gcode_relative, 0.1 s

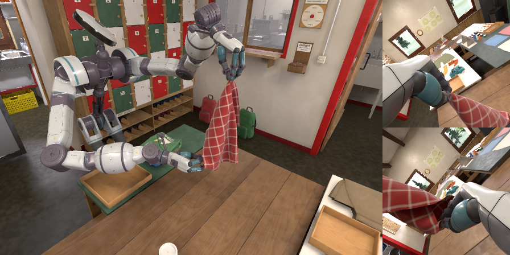R 926 -19 272, 46 88 -14, 89 -46 -1, 0, tips 21 50 154, 29 64 155, 6 61 154. L 963 71 655, 18 -1 -98, -98 5 -18, 0, tips 22 -48 153, 29 -65 155, 6 -60 154. Base. Camera 1380 -661 902, -56 66 -51, 76 65 2

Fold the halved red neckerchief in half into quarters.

T1 G91 G1 X-1.2 Y-10.6 Z11.3 A-2.8 B1.6 C-0.9 S0.0
T2 G91 G1 X-0.1 Y13.7 Z-8.9 A0.0 B0.0 C-0.2 S0.0
